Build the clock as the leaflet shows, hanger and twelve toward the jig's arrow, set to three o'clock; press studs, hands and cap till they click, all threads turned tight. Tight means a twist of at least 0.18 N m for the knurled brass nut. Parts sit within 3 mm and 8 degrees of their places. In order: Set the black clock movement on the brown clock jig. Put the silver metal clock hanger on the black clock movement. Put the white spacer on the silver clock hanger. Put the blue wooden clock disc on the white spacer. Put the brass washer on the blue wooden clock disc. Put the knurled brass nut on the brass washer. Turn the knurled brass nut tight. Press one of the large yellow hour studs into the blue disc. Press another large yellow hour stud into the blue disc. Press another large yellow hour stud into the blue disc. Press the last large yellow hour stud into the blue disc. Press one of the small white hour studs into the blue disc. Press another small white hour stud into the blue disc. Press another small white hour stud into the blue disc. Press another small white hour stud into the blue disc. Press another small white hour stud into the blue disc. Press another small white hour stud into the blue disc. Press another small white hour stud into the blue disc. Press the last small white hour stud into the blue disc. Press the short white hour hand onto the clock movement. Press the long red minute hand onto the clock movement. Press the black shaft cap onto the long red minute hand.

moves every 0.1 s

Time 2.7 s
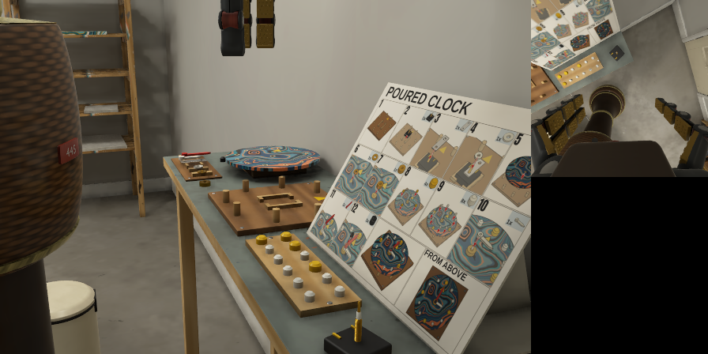C515 R494502386500600500489500401132e433355422

R499498501
B500502505
B499506516
B497511532
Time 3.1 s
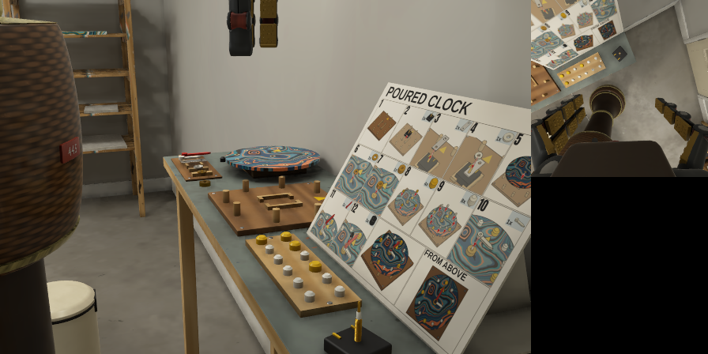C515 R496502391500600500492500400132e433355424

B495517547
B494521560
B493524568
B492526572
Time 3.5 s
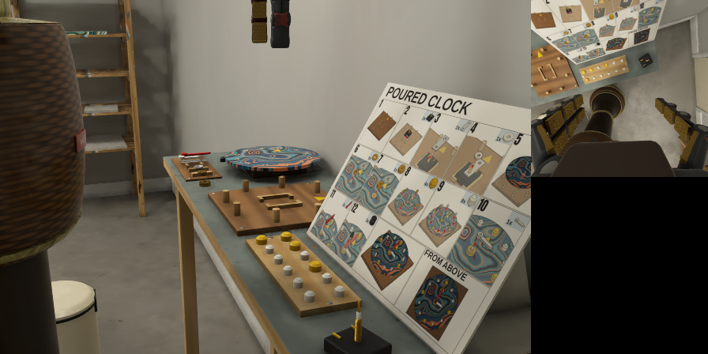C515 R502502423500600500510500401132e435354442

B492526572
B493524568
B494521560
B495517548
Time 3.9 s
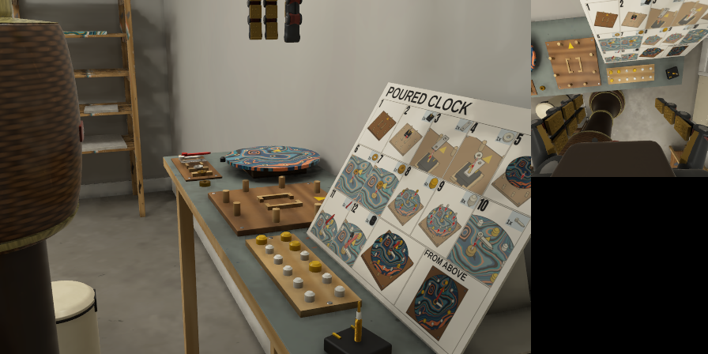C515 R503502457500600499528499404132e434354464

B496512533
B498506516
hold
hold
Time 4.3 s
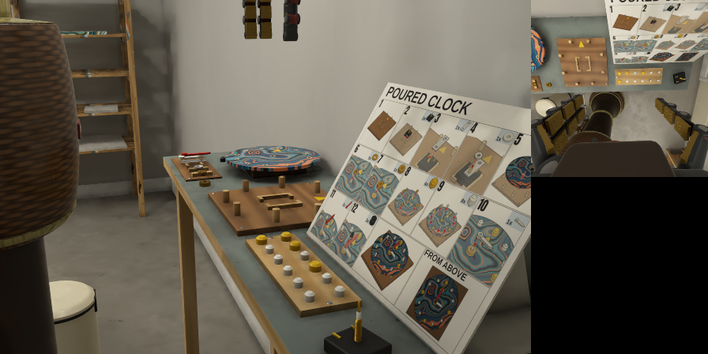C515 R502502465500600500533499405132e433355470

hold
hold
hold
R499503495500499500460
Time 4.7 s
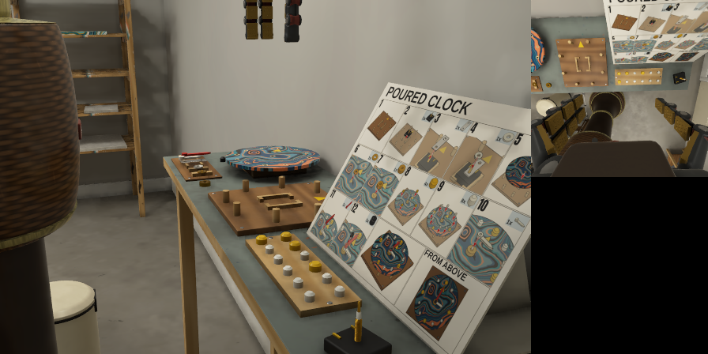C515 R502502464500600500533500405132e432355470

R502509486500499500460
R506517476500498500460
R508521469500497500500
R509526462500496500500
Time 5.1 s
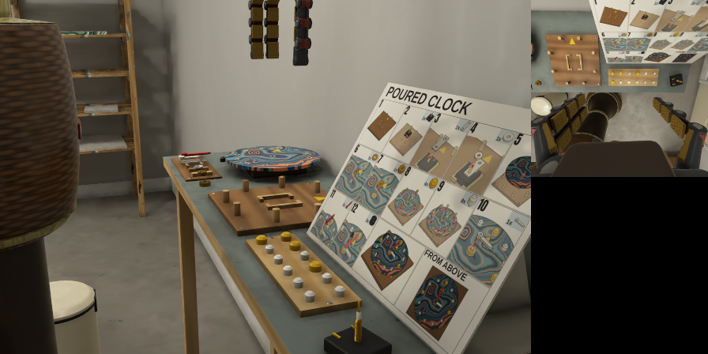C515 R505509456499600500535501406126e439359465

R510528458499496499460
R510530456499496499460
R510530456499496499466
R510531457499496499500
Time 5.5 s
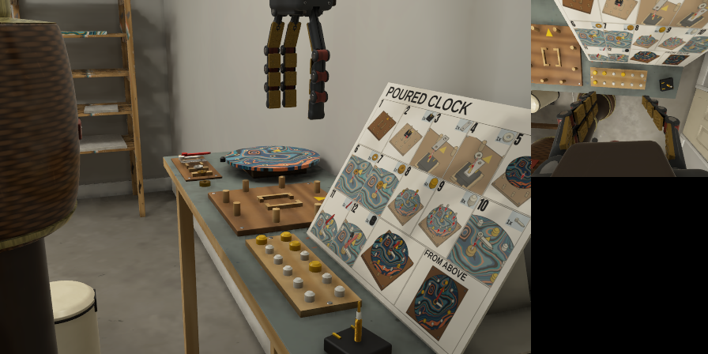C515 R511523435499600501541501409086e448370454

R511531457499496499500
R511531456499495499500
R511530456499495499500
R510530456499496499500
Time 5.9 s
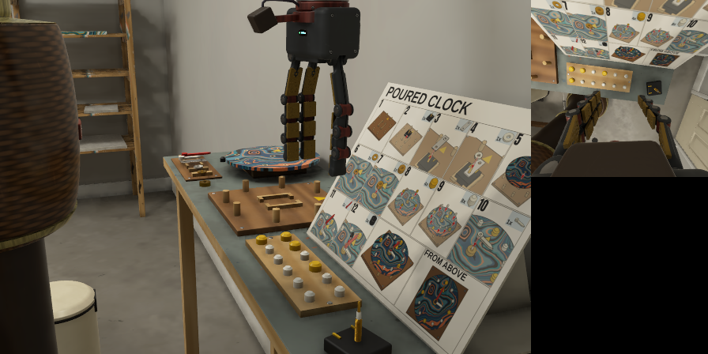C515 R516537416499600501547501412076e456383442

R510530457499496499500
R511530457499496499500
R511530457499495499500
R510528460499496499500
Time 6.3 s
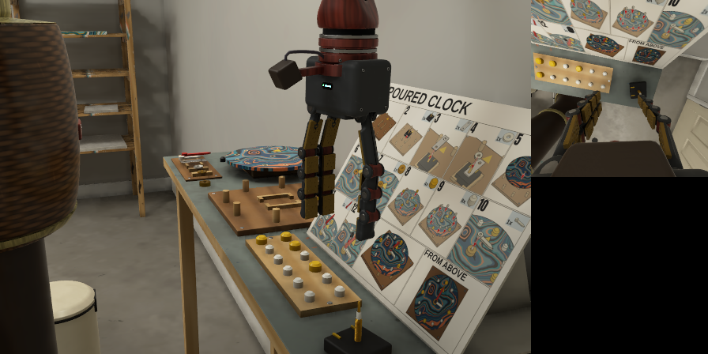C515 R521549400499600501552501415076e462399430

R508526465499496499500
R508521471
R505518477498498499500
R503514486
